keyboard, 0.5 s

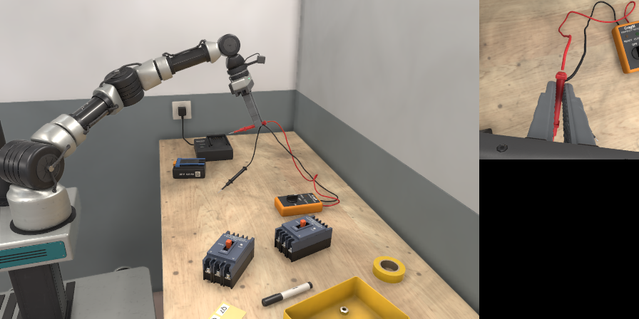R 65 406 1250, 37 93 -8, -16 -2 -99, 11. Camera 617, 0 40 92, 100 0 0

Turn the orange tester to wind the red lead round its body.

> a46 r101 s77 i1 q4 x11
